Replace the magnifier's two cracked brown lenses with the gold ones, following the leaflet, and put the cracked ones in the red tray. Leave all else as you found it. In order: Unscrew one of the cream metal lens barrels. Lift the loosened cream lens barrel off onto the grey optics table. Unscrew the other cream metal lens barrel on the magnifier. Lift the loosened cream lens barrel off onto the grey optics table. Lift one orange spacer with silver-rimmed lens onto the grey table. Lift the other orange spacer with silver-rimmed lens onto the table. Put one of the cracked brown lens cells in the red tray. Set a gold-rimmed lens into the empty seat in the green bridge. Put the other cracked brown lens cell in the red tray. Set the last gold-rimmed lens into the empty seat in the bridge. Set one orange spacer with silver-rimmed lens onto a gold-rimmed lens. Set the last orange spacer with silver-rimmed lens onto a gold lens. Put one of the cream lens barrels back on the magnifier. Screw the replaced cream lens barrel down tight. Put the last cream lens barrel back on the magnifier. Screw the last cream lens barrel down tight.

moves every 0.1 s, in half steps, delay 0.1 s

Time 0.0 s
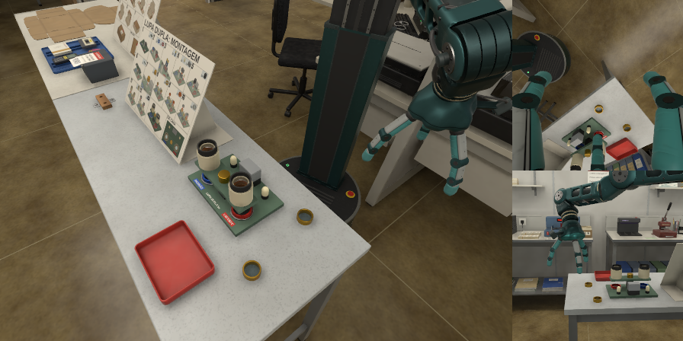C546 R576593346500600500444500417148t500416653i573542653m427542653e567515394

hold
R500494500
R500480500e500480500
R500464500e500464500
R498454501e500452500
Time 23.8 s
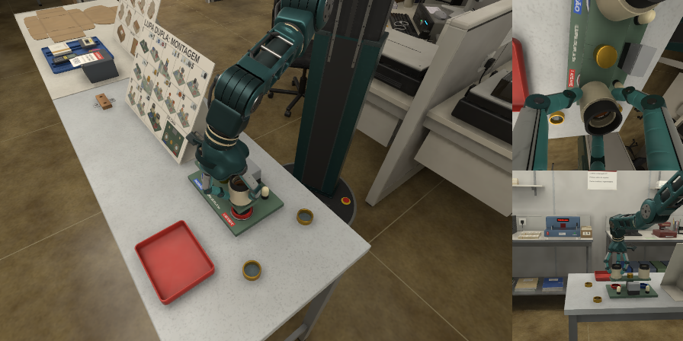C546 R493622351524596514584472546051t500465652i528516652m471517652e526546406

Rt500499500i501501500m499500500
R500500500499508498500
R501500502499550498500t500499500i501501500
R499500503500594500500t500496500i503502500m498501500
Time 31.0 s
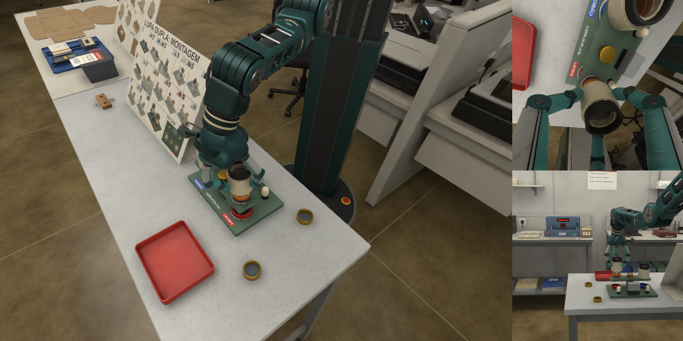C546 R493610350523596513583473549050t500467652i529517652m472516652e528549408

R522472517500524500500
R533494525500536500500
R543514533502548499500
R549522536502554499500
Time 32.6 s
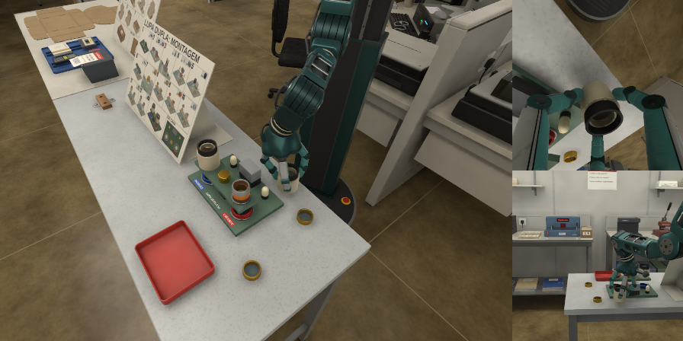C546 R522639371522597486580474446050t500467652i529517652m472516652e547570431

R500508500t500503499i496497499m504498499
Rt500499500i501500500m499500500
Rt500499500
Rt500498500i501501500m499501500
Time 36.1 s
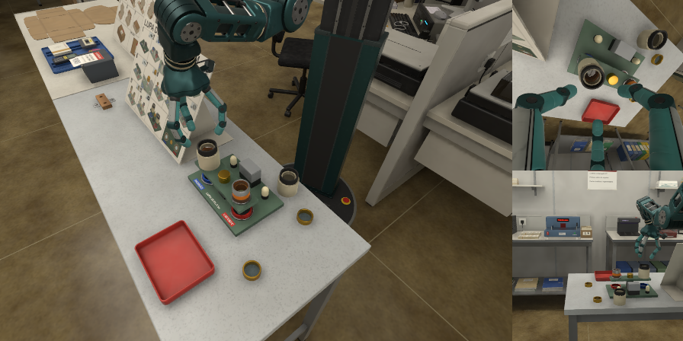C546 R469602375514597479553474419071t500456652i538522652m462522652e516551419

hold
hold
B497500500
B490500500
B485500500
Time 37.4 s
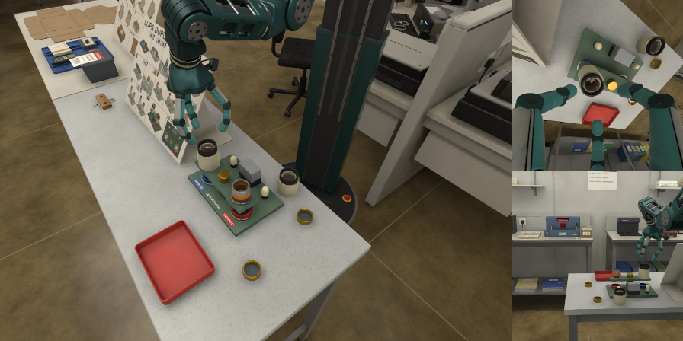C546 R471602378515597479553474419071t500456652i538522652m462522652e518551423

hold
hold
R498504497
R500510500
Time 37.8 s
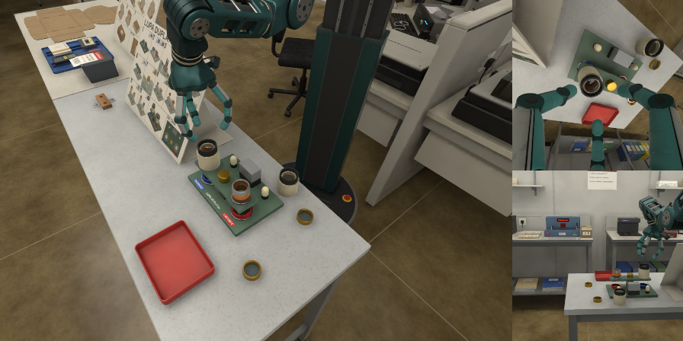C546 R471602379514597479553474419071t500456652i538522652m462522652e518551423

R504522502
R505544504
R504564502
R500572500500504500500
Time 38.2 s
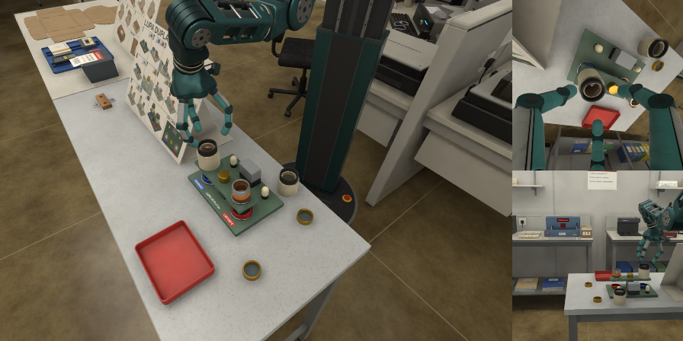C546 R472609379515597479553474419071t500456652i538522652m462522652e519552424

R499568498498510501500
R500550500499524503500
R501530502501540502500
R503512501500562500500
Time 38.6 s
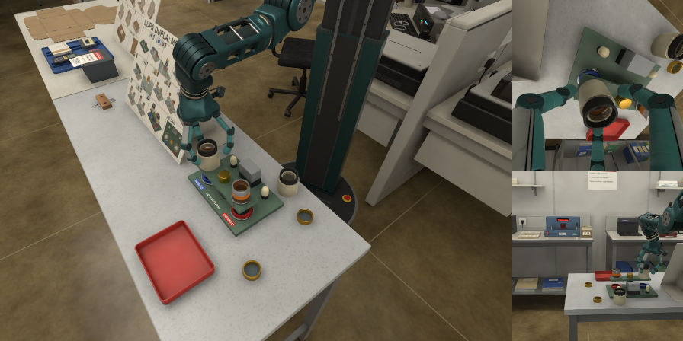C546 R472622379511597477543474413071t500456652i538522652m462522652e519551423

R505504501500582500500
R505500501500598500500
R503500498500606500500
R502500499500610500500
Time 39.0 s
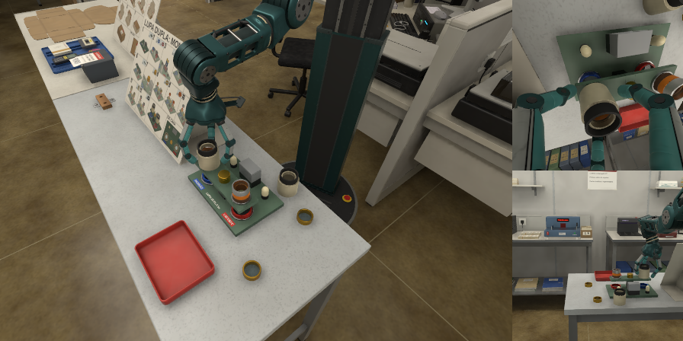C546 R472623379495597474482474405071t500456652i538522652m462522652e518550423

R502498499499610498500
R502498499499608498500
R501500497500608500500
R501500497500610500500
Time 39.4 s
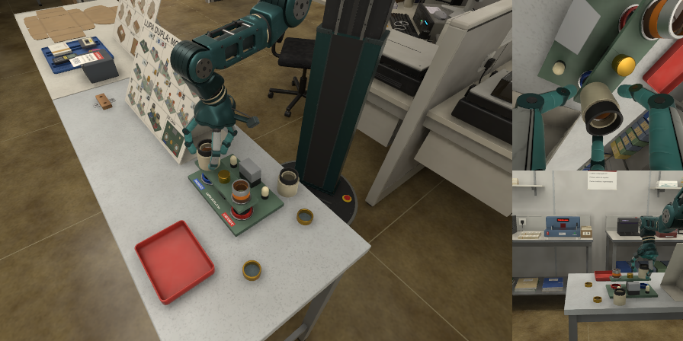C546 R472623379476596489414474457071t500456652i538522652m462522652e517549423

R501500497499610498500
R499500498499608498500
R498500497500610500500
R499500498500610500500
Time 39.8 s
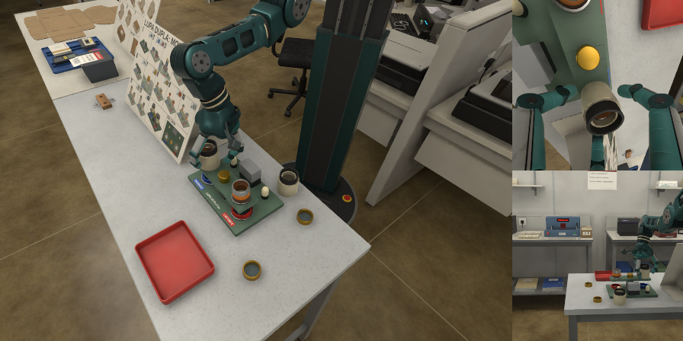C546 R472623378475597507407474525071t500456652i538522652m462522652e517550424

R499500498500608500500t500502500i498499500m502499500
R497500499498608501500
R497500499498604501500t500507500i491495499m509495499
R497500499500590500500t500500501i500500501m501500500
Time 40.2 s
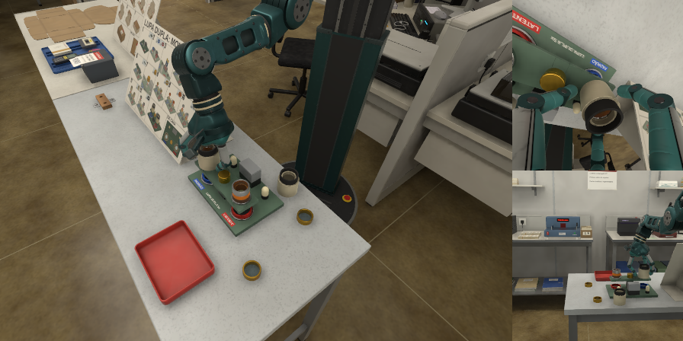C546 R472623378488597523454474585068t500457652i536521652m464521652e518552425

R497500499500572500500t500505499i494496499m506496499
R499500498498550501500t500502501i501500501m499500501
R500500500498530501500t500504499i495497499m504498499
R500500500500514500500t500501501i499500501m500500501
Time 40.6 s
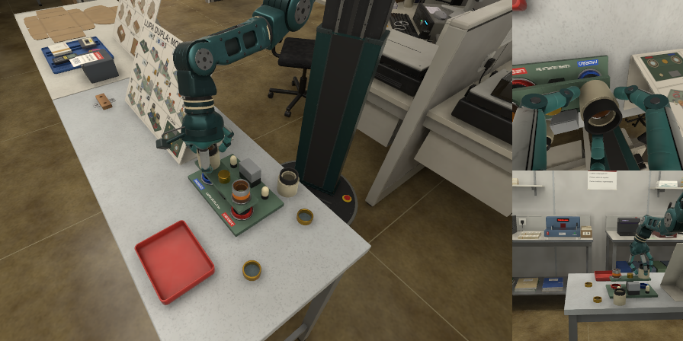C546 R472623378500597526499474597058t500462652i532519652m468518652e519553426

Rt500505500i496498500m503498500
Ri501501500
Rt500504499i494497499m505497499
Rt500509497i487492495m511494496
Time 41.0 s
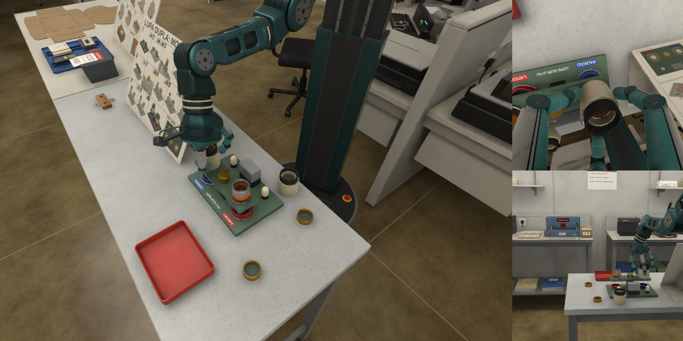C546 R472623378501597526503474597052t500465653i531518652m471516652e519553426

Rt500514495i479488492m517490493
hold
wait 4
R502498503
hold
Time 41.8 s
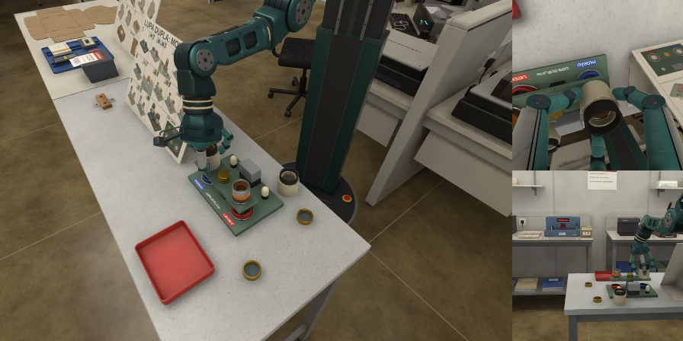C546 R472623378501597525503475597050t500466652i529517652m473516651e519553426

hold
R504498502500452500500
R504498502501404502500
R505498504503384501500
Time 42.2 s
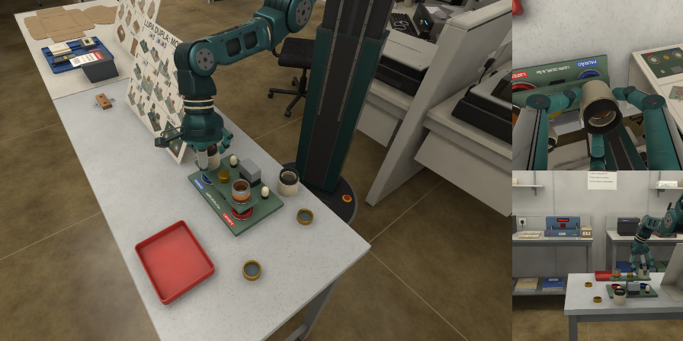C546 R472623378495597525480475595050t500465652i529517652m473516651e519553426

R505498504502384499500
R505498504501384497500
R503498505502384499500
R503498505500384500500
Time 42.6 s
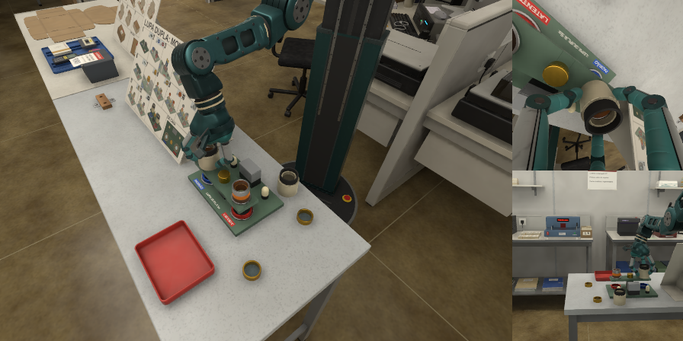C546 R472623379477597512415474546050t500466652i530517652m473516651e517551425

R503498505500384500500
R503498505503384501500
R503498505503386501500
R501498506502386499500
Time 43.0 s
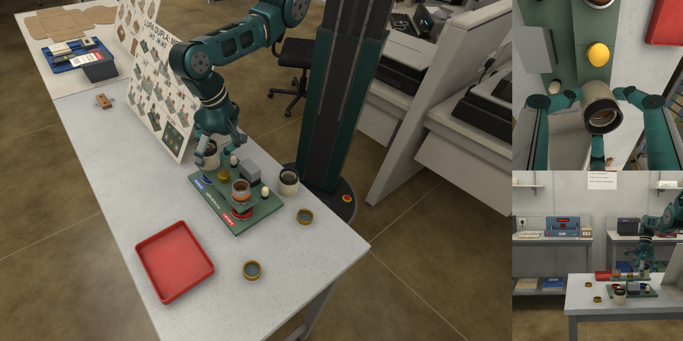C546 R472623379476596490410474465050t500466652i530517652m473516651e517549423

R500498504500384500500
R500498504501384502500
R500498504501384502500
R500498504501384502500
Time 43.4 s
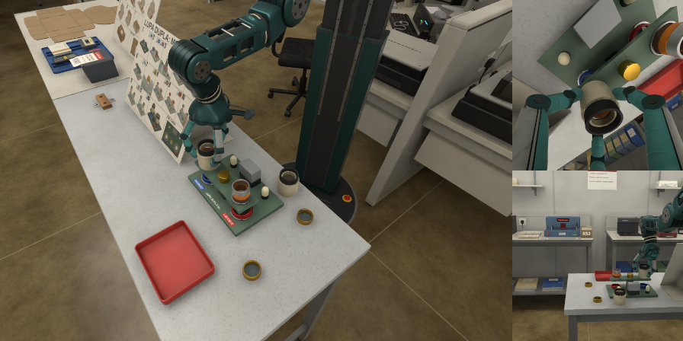C546 R471623379492597475468474409050t500466652i530517652m472516651e517549423

R499498503501384502500t500510497i486491495m512494496
R501498502501384502500t500503499i495497499m504498499
R501498502499392503500t500499500i501500500m499500500
R502498503499432503500t500499500i501501500
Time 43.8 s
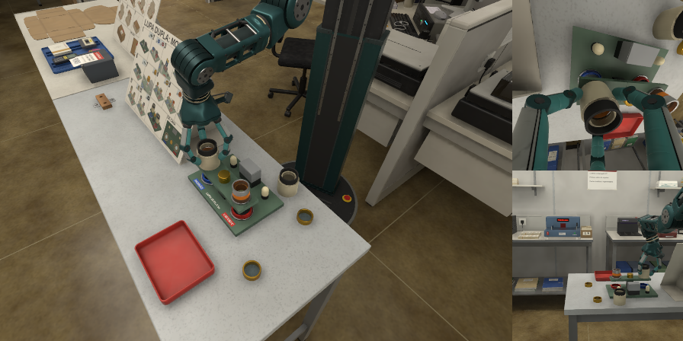C546 R471623379514597478548474416052t500466652i530517652m471517652e518551423

R501500502t500498500i502501500m500500499
R500500500498496501500i502501500m502499499
R499500498498506501500t500498500i503502500m502499499
R502500499498548501500t500497500i503502500m501499499
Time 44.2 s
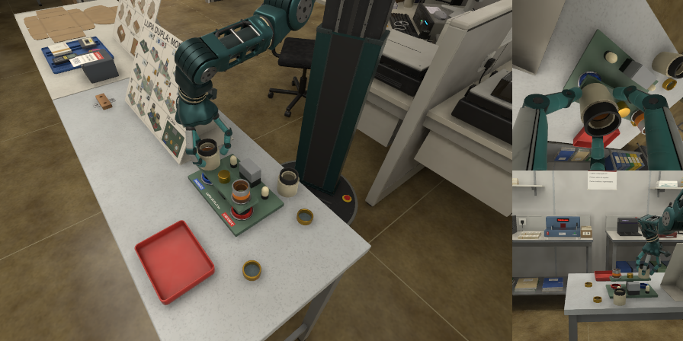C546 R472623380517597481563474427058t500463652i532518652m467519652e519551424

R504500500498592501500
R503498501500612500500
R503498501500616500500
R503500501500616500500
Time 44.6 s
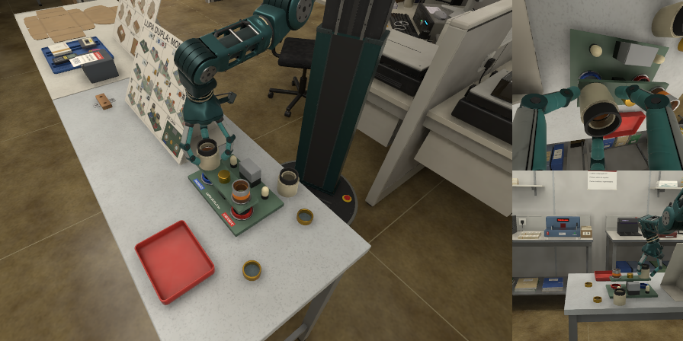C546 R472623379501597474505474404061t500461652i534520652m467519651e518550423

R503500498500614500500
R503500498499614498500
R503500498499616498500
R501500497499616498500
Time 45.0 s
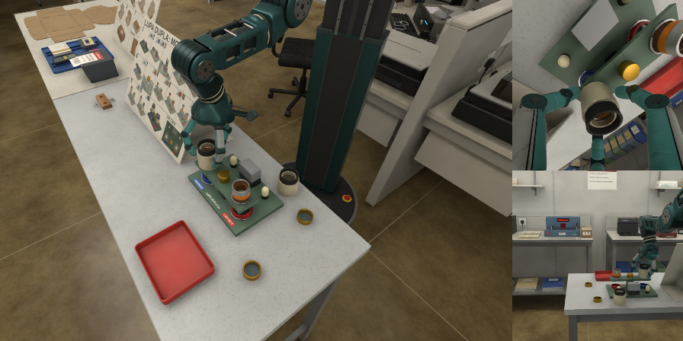C546 R472623379481596482430474434061t500461652i534520652m468519651e517550423

R500498496500614500500
R498498497500616500500i501501500m498501501
R499500498499616498500t500499500
R499500498499616498500m497501501
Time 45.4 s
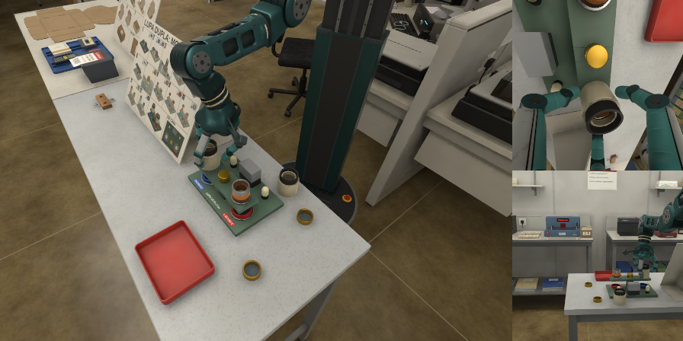C546 R472623379474596503404474511061t500461652i534520652m467519652e517550424

R499500498500614500500
R496500498500614500500
R497502499498614501500t500502501i498499500m501499500
R497500499498616501500t500503500i495497499m505497499
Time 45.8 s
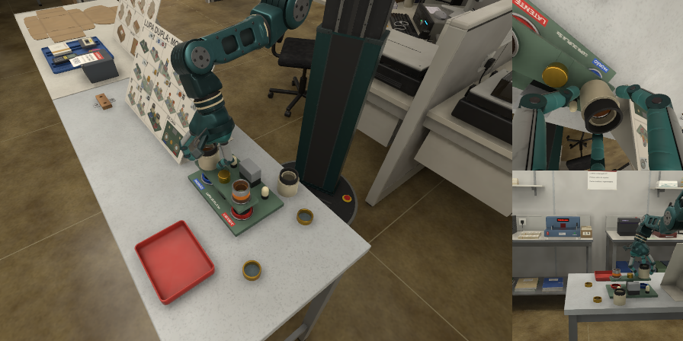C546 R472623378486597522446474580064t500460652i535520652m465520652e518552425

R497500499500608500500t500501500i498499500m502499500
R499500498500566500500t500505500i496498500m504498500
R500500500498522501500i497498501m503498501
R500500500
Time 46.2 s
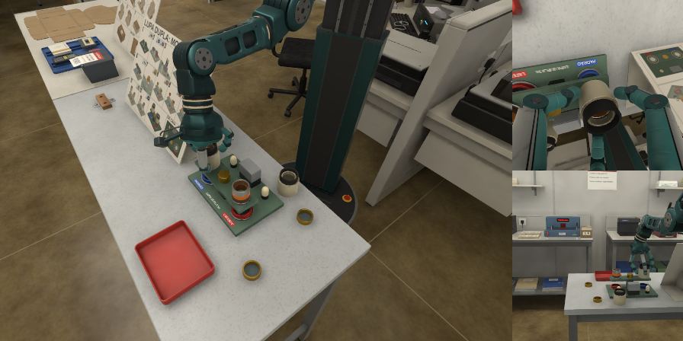C546 R472623378501597526503474597056t500464652i531518652m469518652e519553426

Rt500504498i494497498m505497498
Rt500510497i487492495m512493495
Rt500514495i482489492m516491493
Rt500514496
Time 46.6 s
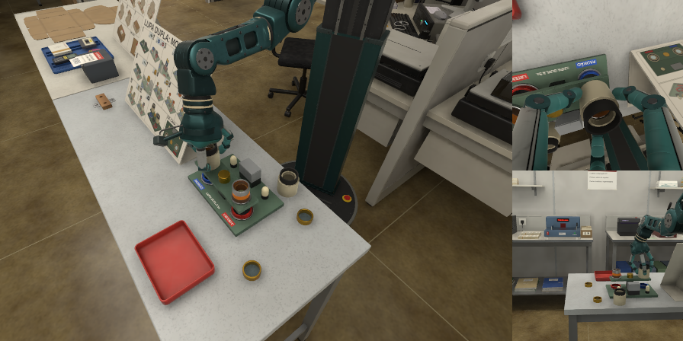C546 R472623378501597525503475597050t500465652i529517652m473516651e519553426

Rm515491494
Rt500514496
hold
R500498500503492501500i482489493
R503498501503452501500
R504498502500408500500
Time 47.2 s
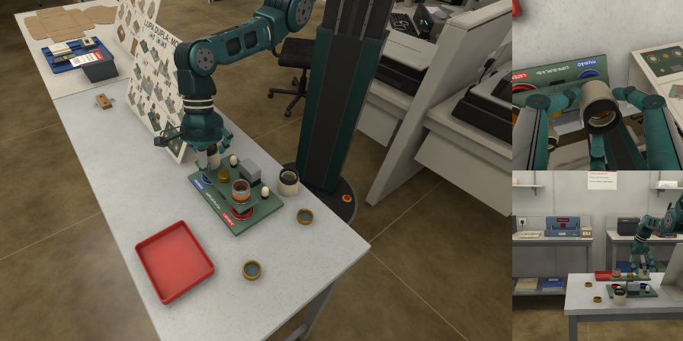C546 R472623378497597526488474596050t500465652i529517652m473516651e519553426

R505498504500390500500
R505498504502386499500
R505498504502384499500
R505498504500384500500
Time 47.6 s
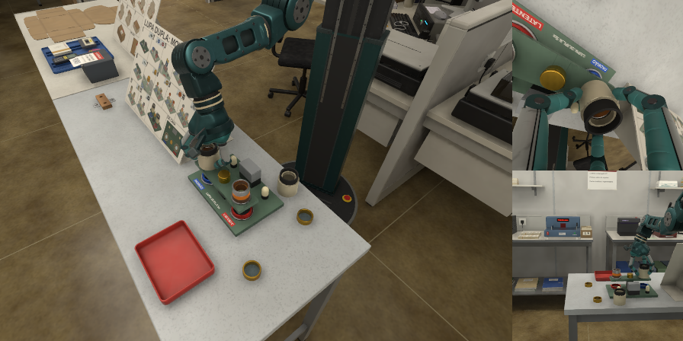C546 R472623379479597514420474555050t500466652i530517652m473516651e517551425

R503498505500384500500
R503498505503384501500
R503498505503384501500
R503498505501386502500i482488492m514492495
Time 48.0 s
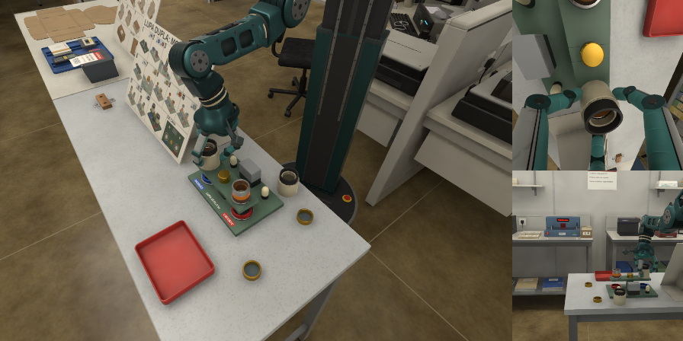C546 R472623379475597493407474474050t500466652i530517652m473516651e516549424

R503498505501386502500
R501498506501384502500
R500498504503384501500
R500498504501384502500
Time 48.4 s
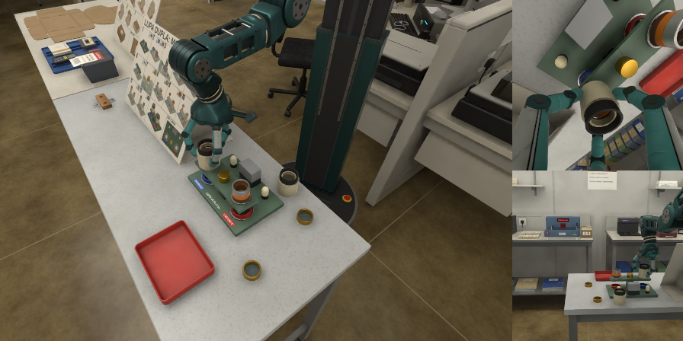C546 R472623379489597476459474413050t500466652i530517652m472516652e517549423

R500498504501384502500
R499498503501384502500t500509497i487491495m511493496
R499498503500384500500t500503499i495497499m504498499
R499498503498390501500t500499500i501500500m501500500
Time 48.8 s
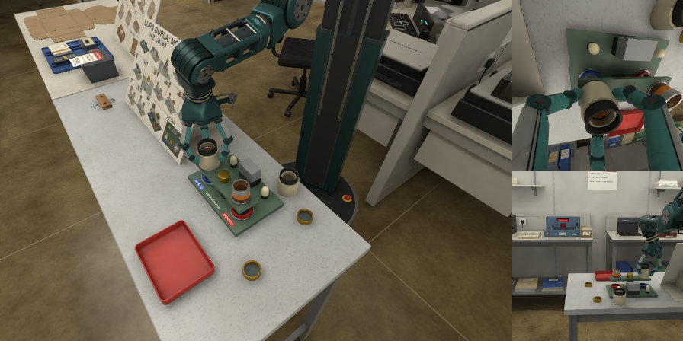C546 R471623379511597477539474412051t500466652i529517652m471517652e518550423

R501500502499430503500t500498500i502501500m500500499
Rt500497500i502501500m500500499
Ri502501500
R499500498498508501500t500497500i503502500m501499499
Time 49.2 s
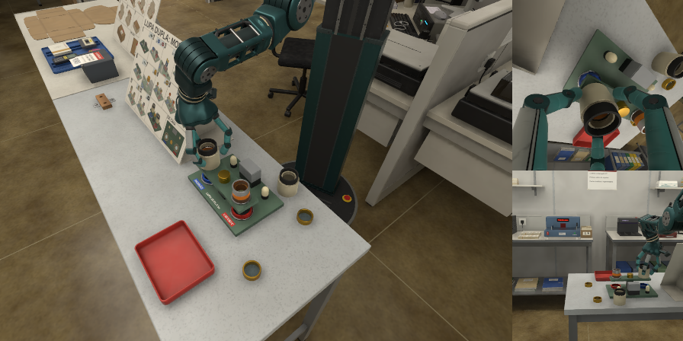C546 R472623379517597481564474428057t500464652i531518652m467519652e519551424

R502500499498548501500t500497500i504502500m498501500
R503500501498592501500t500497500m497502500
R503498501500612500500
R503498501500614500500
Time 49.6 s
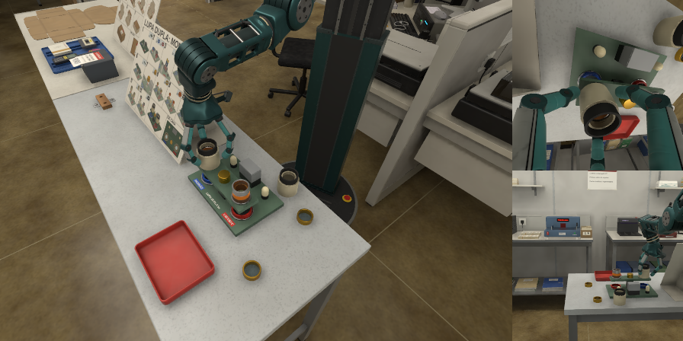C546 R472623379504596474516474405064t500460652i535520652m465520652e518551423

R503500498500614500500
R503502498500616500500
R502498499499616498500t500499500
R502498499499614498500
